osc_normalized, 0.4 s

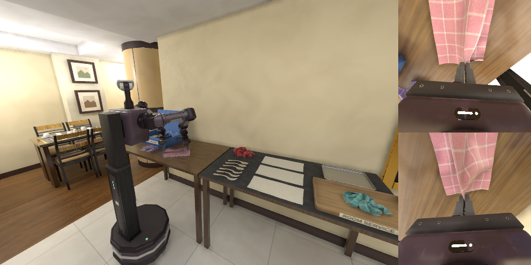R 541 -183 68, 29 3 -96, 78 57 25, 2. L 402 31 63, 3 -2 -100, -81 -59 -1, 3. Base. Camera -634 -1132 656, 80 54 -26, 56 -83 -3

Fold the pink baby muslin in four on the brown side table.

[-0.088, -0.069, -0.192, 0.070, -0.096, -0.003, 1.00, -0.060, -0.051, -0.158, -0.013, 0.018, -0.001, 0.90, 0.000, 0.000, 0.000]
